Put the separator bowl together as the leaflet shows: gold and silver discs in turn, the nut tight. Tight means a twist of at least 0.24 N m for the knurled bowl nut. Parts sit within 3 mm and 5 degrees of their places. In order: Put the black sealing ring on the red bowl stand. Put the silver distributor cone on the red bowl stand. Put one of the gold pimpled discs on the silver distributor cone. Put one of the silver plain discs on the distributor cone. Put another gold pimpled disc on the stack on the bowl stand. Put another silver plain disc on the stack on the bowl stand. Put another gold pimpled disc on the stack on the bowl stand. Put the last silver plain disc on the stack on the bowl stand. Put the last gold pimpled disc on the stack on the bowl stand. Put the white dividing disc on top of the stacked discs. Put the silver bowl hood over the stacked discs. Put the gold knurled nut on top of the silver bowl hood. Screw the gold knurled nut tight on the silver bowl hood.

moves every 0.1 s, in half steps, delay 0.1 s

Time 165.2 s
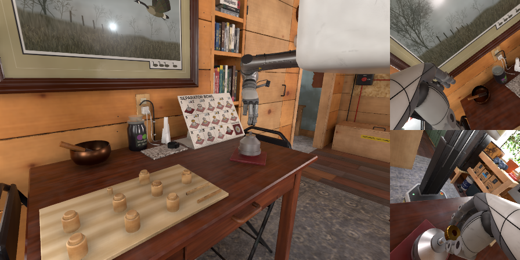C515 R562544459500600500479500402026t515530634i526571635m507572635r489547560e632475434 L428436391500600500562500422104t509510633i525388635m507387635r489387631e414435301

Rt499520494
Rt499520494
R499500497t499520494
R498500496t499520494
Rt499520494
Rt499520494
Rt499520494
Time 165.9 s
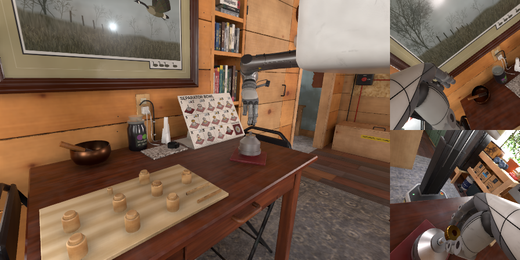C515 R562544459500600500479500402026t515530634i526571635m507572635r489547560e631475434 L428436391500600500562500422104t509510633i525388635m507387635r489387631e414435301

Rt499520494
R502510497t499520494
R503526499t499520494
R503536499t499520494
R501536498500498500500t499520494
R500528496t498520494
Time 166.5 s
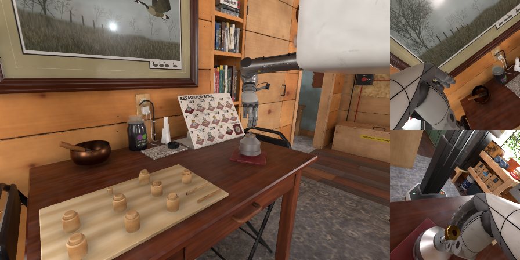C515 R563549459500600500479500402026t515530634i526571635m507572635r489547560e630479434 L428436391500600500562500422104t509510633i525388635m507387635r489387631e414435301

R500520496t498520494
R499512497t498520494
Rt498520494
Rt498520494
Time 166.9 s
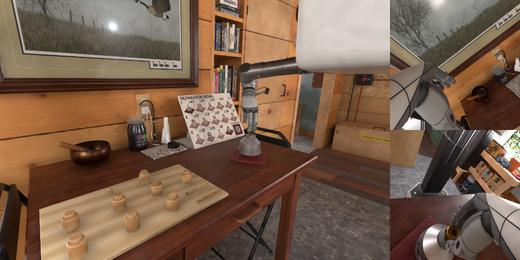C515 R563553459500600500480500402026t515530634i526571635m507572635r489547560e629480433 L428436391500600500562500422104t509510633i525388635m507387635r489387631e414435301

Rt498520494
Rt498520494
R501502498t498520494
R501506498t498520494
R499510497t498520494
R499508497t498520494
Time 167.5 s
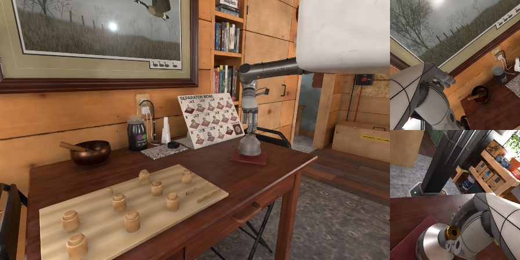C515 R563553459500600500480500402026t515530634i526571635m507572635r489547560e629481433 L428436391500600500562500422104t509510633i525388635m507387635r489387631e414435301

R499506497500524500500t498520494
R502502497500564500500t498520494
R502502497500596500500t498520494e577484473
R502502497502608501500t498520494
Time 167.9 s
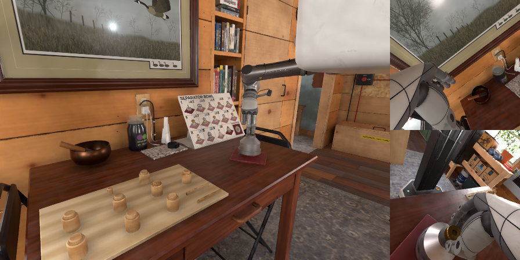C515 R563554459500600500454500411026t515530634i526571635m507572635r489547560e638480430 L428436391500600500562500422104t509510633i525388635m507387635r489387631e414435301

R501502498502612501500t498520494
R503502499502612501500t498520494
R503502499502608501500t498520494
R503502499502602501500t498520494e561484461
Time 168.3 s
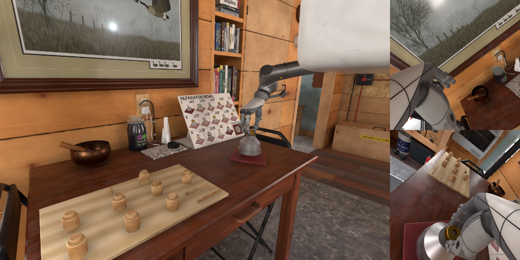C515 R563554459501600500405501469026t515530634i526572635m507572635r489547560e654474422 L428436391500600500562500422104t509510633i525388635m507387635r489387631e414435301

R499502497501598503500t498520494e554544442
R499504497502598504500t497520494e541598424
R499504497503604502500t498520494
R501502498504608500500t498520494
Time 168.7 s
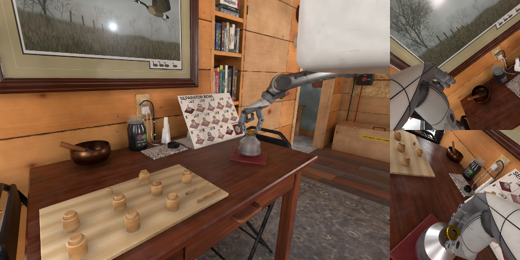C515 R563554459500600499407501537026t515530634i526571635m507572635r489547560e662489409 L428436391500600500562500422104t509510633i525388635m507387635r489387631e414435302

R501502498503612499500t497520494
R500502500503612499500t497520494
R500502500504612498500t497520494
R500502500502612497500t497521494
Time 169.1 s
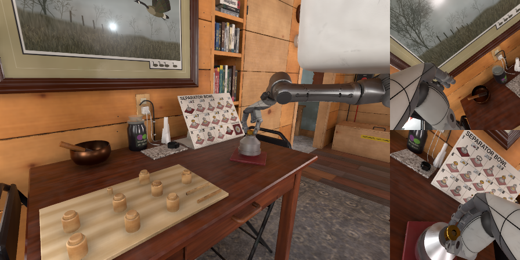C515 R562554459499600499459500591026t515529634i526571635m507571635r489547560e651515397 L428436391500600500562500422104t509510633i525388635m507387635r489387631e414435302

R502502501502612497500t497521494
R502502501502610497500t497521493
R501502498500606496500t498522493m500492497
R500500500501582498500t498522493e369546485
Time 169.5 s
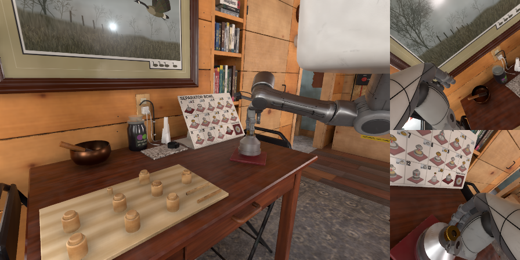C515 R562554459499600500535500594026t515528634i526570635m507571634r489547560e626531393 L428436391500600500562500422104t509510633i525388635m507387635r489387631e414435302

R502500501501558498500t498522494e359552453
R503500499499546497500t498522494i499492498e348548433
R502502497500546496500t498524493m500494498e348530441
R501502498500542496500t498524493e374510459
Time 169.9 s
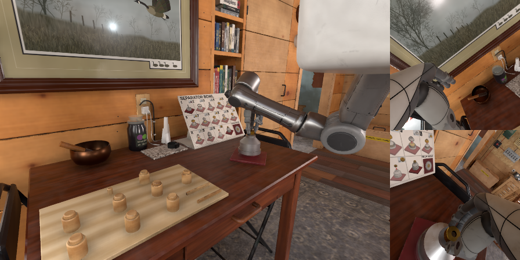C515 R563554459498600500570501571026t515528634i526569635m507570634r489547560e598540381 L428436391500600500562500422104t509510633i525388635m507387635r489387631e414435301

R501504498500526496500t498523493
Rt498522493m500492497
R503502499501502498500t497521493i498491497
Rt497521493
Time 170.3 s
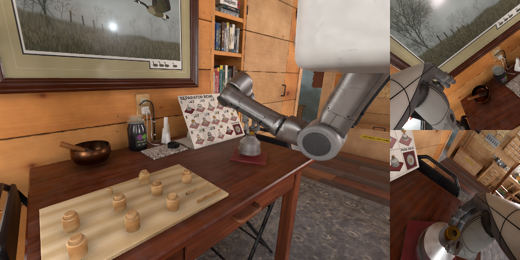C515 R562554459500600500580500560026t515529634i526570635m507571635r489547560e590540378 L428436391500600500562500422104t509510633i525388635m507387635r489387631e414435301

R503504499500502500500t498516496i498493498m500494498
R503502499500504500500t499506499i500498500m500498500e481498500
R502502497500508500500t500500501i500501500m500501500e473498497
R503502495500508500500t500500499e474498495
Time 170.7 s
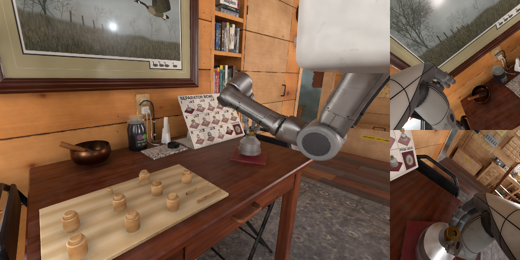C515 R562554459500600500581500558027t515528634i526571635m507572635r489547560e587540377 L428436391500600500562500422104t509510633i525388635m507387635r489387631e414435301

R503502495500500500500t500499500i500501500m500501500e489500495
R502502497500460500500i500501500m500501500
R502502497500420500500t500498500i500503500m500503500
R504500498500396500500t499497500i500505500m500505500r500499503
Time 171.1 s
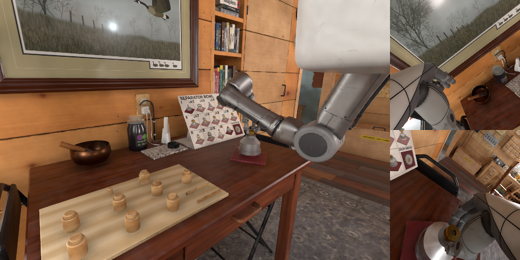C515 R563555458500600500572500570031t515526634i527573635m507573635r489547560e593542374 L428436391500600500562500422104t509510633i525388635m507387635r489387631e414435302

R504500498502392501500i499505500m500504500r500497506e625502494
R503500499501390503500i499503500r500497507
R502502501501390503500i499500500r500498507
R502500501500390504500r500499505
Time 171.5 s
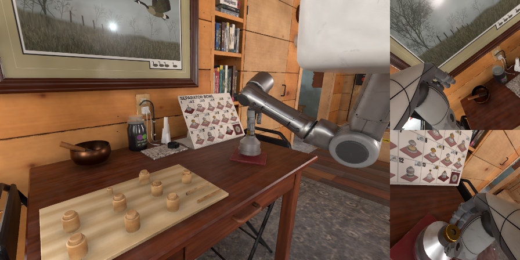C515 R563555458502600500505500600038t514524634i526578635m507578635r489544567e618541374 L428436391500600500562500422104t509510633i525388635m507387635r489387631e414435301

R500500500500390504500
R501498498500390504500r500500502
R501498498500392504500
R502498501500392504500
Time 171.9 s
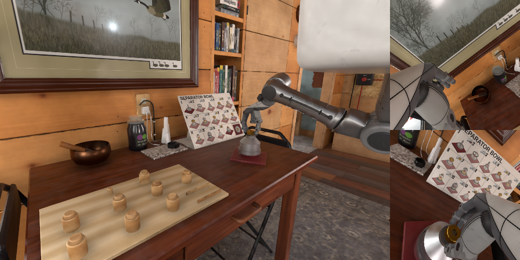C515 R563555459502600500434501575038t514523634i525577635m507578635r489543571e642529384 L428436391500600500562500422104t509510633i525388635m507387635r489387631e414435302

R500498500498392503500
R500498500498392503500e534406598
R498498499498392503500
R498496499498392503500e471436590
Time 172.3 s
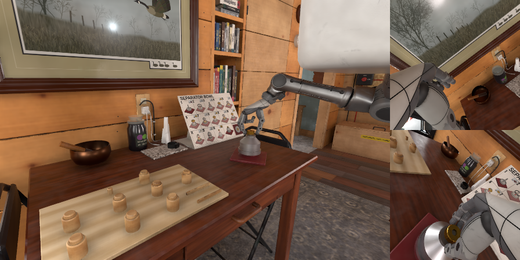C515 R563555459501600501400501509038t514523634i525577635m507578635r489543571e651511402 L428436391500600500562500422104t509510633i525388635m507387635r489387631e414435302

R498494499498390503500
R497496498496390502500
R498498496497390501500
R498498496498392499500
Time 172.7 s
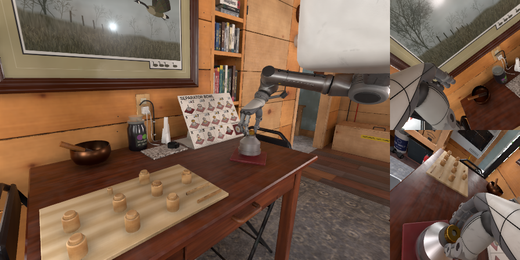C515 R562555459500600501422500438038t514523634i525577635m507578635r489543571e639502417 L428436391500600500562500422104t509510633i525388635m507387635r489387631e414435301

R498496496498398499500e420458565
R499496497498432499500
hold
hold
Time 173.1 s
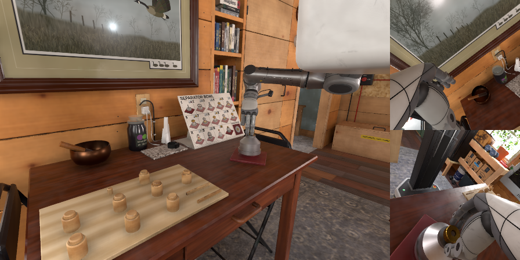C515 R562555459500600500469500405038t514523634i525577635m507578635r489543571e629497425 L428436391500600500562500422104t509510633i525388635m507387635r489387631e414435302

hold
Rt500502500i500499500m500499500
Rt501505500i500495500m500495500
Rt501505500
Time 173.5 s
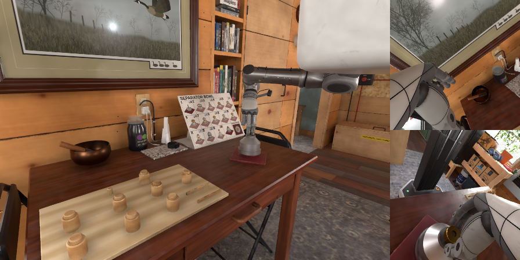C515 R562554459500600500469500405036t514524634i525577635m507577635r489543571e629497425 L428436391500600500562500422104t509510633i525388635m507387635r489387631e414435301

Rt501505500i500495500m500495500
Rt500499500i500495500m500495500
Ri500495500m500495500
Rt501505499i500498499m500499499
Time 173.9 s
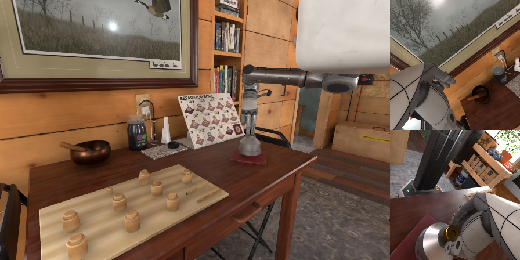C515 R562554459500600500469500405030t514526635i526571636m507572636r489543571e629497425 L428436391500600500562500422104t509510633i525388635m507387635r489387631e414435301

Rt502515497i499496498m500497498r500500498
Rt502523494i499493498m499493497r500500497
Rt502524493i499491497m499491496r500500497
R499500497500506500500t502522494i499490498r500500497
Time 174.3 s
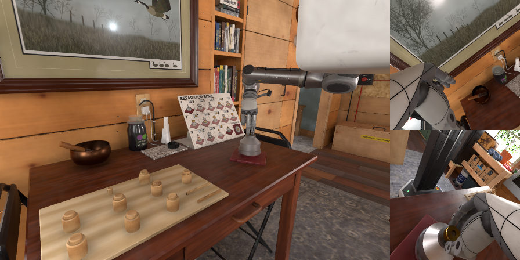C515 R562555459500600500469500405026t515528634i526571635m507571635r489544569e629497425 L428436391500600500562500422104t509510633i525388635m507387635r489387631e414435301

R500500496500542500500t502522494i498489497m500491497r500500497
R502500497500580500500t502521494i498489497r500500497e562504471
R504500498502602501500t502522494m500493498r500500497
R504500498502606501500t502522494r500501497
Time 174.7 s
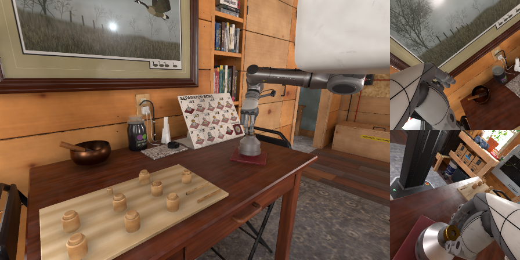C515 R562555459501600500437500422025t515529634i526571635m506570635r489544565e640498420 L428436391500600500562500422104t509510633i525388635m507387635r489387631e414435301

R504502498502608501500t502522494r500501497
R502502497500608500500t502521494r500501497
R502502497502608501500t501521494r500501498e554536427
R502502497502606501500t501521494
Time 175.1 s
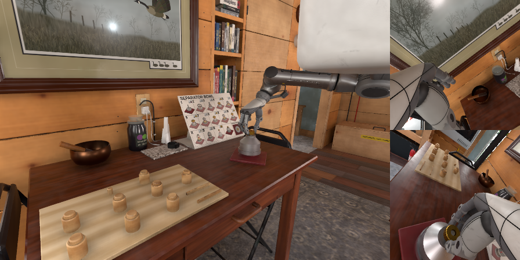C515 R562555459501600499401501486025t515529634i526572635m506570635r489545562e654503407 L428436391500600500562500422104t509510633i525388635m507387635r489387631e414435301

R503502495502608501500t501521493r500502499e506576416
R502502494502608501500t501521494
R500502496503608499500t501521494e446604418
R500502496503608499500t501520494i498488496
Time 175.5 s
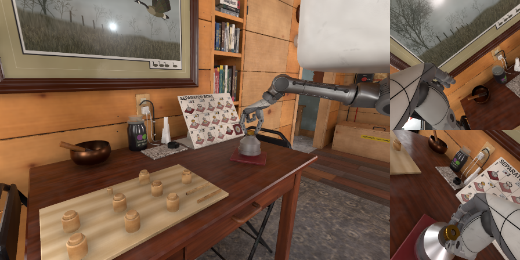C515 R563555459500600499418500557025t515530634i526572635m506570635r489547560e651520390 L428436391500600500562500422104t509510633i525388635m507387635r489387631e414435302

R500502496503608499500t501520494
R500502496502608497500t501520494
R500502496502608497500t501520494
R500502496499608497500t501520494
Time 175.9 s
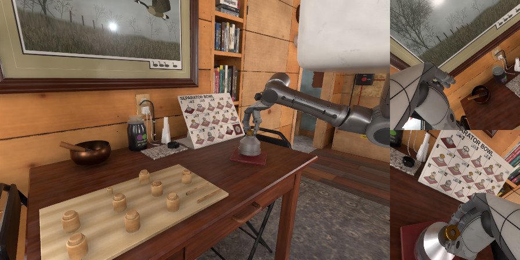C515 R563555459499600500479500598025t515530634i526572635m506570635r489547560e629536379 L428436391500600500562500422104t509510633i525388635m507387635r489387631e414435302

R499502497499608497500t501520494
R499502497499608497500t500520494e361516509
R499502497500608496500t500521494i498488497
R499502497500602496500t500521494e353496508
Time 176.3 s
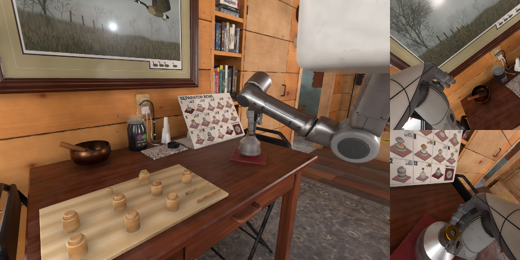C515 R563555458499600500552501586025t515529634i526572635m506570635r489547560e603541378 L428436391500600500562500422104t509510633i525388635m507387635r489387631e414435302

R499502497499568497500t500521494e387494499
Rt500521494
Rt500521494
Rt500521494
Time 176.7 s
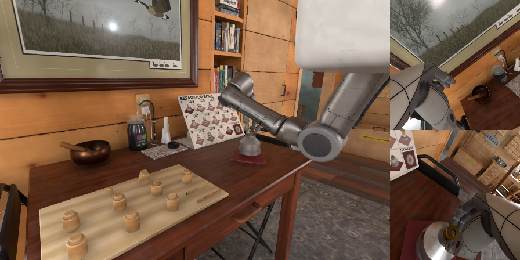C515 R563555458500600500580500559025t515529634i526572635m506570635r489547560e589540377 L428436391500600500562500422104t509510633i525388635m507387635r489387631e414435301

Rt500516496i498491498m500494498
R501502498500504500500t500505499i499497500m500498500e484498502
R501502498500508500500t500499500i500501500m500501500e477498499
R502502497500508500500e476496501
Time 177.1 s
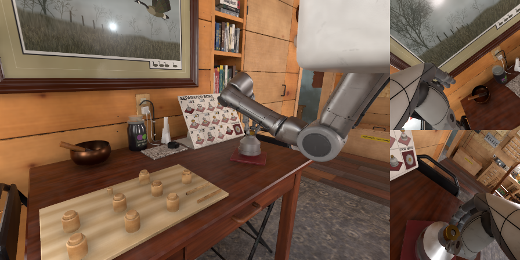C515 R563555458500600500581500558026t515529634i526573636m506571635r489547560e587540377 L428436391500600500562500422104t509510633i525388635m507387635r489387631e414435301

R502502497500500500500t500499500e490498501
R501502498500462500500i500501500m500501500
R503502499500420500500t500497500i500502500m500503500
R504502500500396500500t499496500i500505500m500506500r500499503e613510487
